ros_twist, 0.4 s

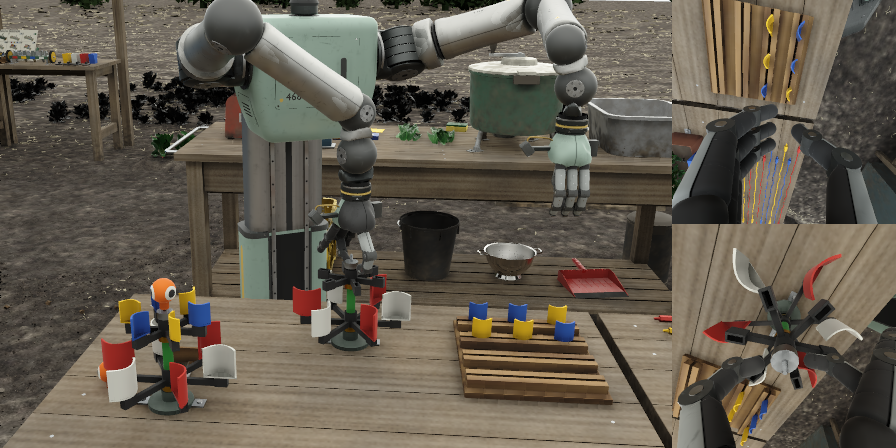R 414 -30 1006, 0 -1 -100, -100 -8 1, 40, tips 0 -30 129, 23 102 129, 0 28 131, -23 99 132. L 558 356 1133, 0 0 -100, -92 39 0, 17, tips 0 18 145, 23 -16 147, 0 -17 147, -23 -16 146. Base. Camera 1661 -599 1550, -87 37 -31, 39 92 1

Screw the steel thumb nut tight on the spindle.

right_twist: {linear: {x: -0.004, y: -0.004, z: 0.002}, angular: {x: 0.04, y: 0.02, z: 2.08}}
right_gripper: {position: 0.041}
right_thumb: {thumb_x: 0.000, thumb_y: 0.000, thumb_z: 0.000}
right_index: {index_x: 0.000, index_y: 0.000, index_z: 0.000}
right_middle: {middle_x: 0.000, middle_y: 0.000, middle_z: 0.000}
right_ring: {ring_x: 0.000, ring_y: 0.000, ring_z: 0.000}
left_twist: {linear: {x: 0.000, y: 0.000, z: 0.000}, angular: {x: 0.00, y: 0.00, z: 0.00}}
left_gripper: {position: 0.017}
left_thumb: {thumb_x: 0.000, thumb_y: 0.000, thumb_z: 0.000}
left_index: {index_x: 0.000, index_y: 0.000, index_z: 0.000}
left_middle: {middle_x: 0.000, middle_y: 0.000, middle_z: 0.000}
left_ring: {ring_x: 0.000, ring_y: 0.000, ring_z: 0.000}
cmd_vel: {linear: {x: 0.000, y: 0.000}, angular: {z: 0.000}}
